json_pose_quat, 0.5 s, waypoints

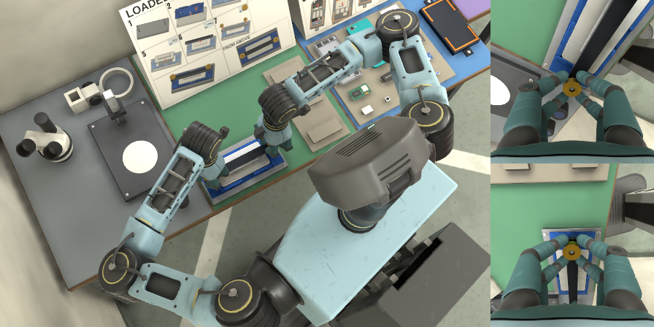R 340 -118 868, 0 0 -100, -96 27 0, 11, tips 18 -13 131, 19 14 131, -19 13 131, -19 -13 131. L 388 59 869, 0 1 -100, -97 -23 0, 10, tips 19 13 131, 19 -13 131, -19 -13 131, -19 13 131. Base. Camera 24 297 2151, 24 -24 -94, -69 -72 1
{"right": {"position": [0.340, -0.118, 0.868], "rotation": [0.002, -0.604, 0.797, -0.001], "gripper": 0.011, "thumb": [0.018, -0.013, 0.131], "index": [0.019, 0.014, 0.131], "middle": [-0.019, 0.013, 0.131], "ring": [-0.019, -0.013, 0.131]}, "left": {"position": [0.388, 0.059, 0.869], "rotation": [0.002, -0.785, 0.619, 0.004], "gripper": 0.010, "thumb": [0.019, 0.013, 0.131], "index": [0.019, -0.013, 0.131], "middle": [-0.019, -0.013, 0.131], "ring": [-0.019, 0.013, 0.131]}, "base": [0.000, 0.000, 0.000]}

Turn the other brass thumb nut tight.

{"right": {"position": [0.340, -0.119, 0.869], "rotation": [0.001, -0.778, 0.628, 0.001], "gripper": 0.000, "thumb": [0.018, -0.005, 0.131], "index": [0.019, 0.007, 0.131], "middle": [-0.019, 0.004, 0.131], "ring": [-0.019, -0.004, 0.131]}, "left": {"position": [0.387, 0.060, 0.868], "rotation": [0.002, -0.909, 0.416, 0.002], "gripper": 0.000, "thumb": [0.019, 0.004, 0.131], "index": [0.019, -0.004, 0.131], "middle": [-0.019, -0.004, 0.131], "ring": [-0.019, 0.004, 0.131]}}
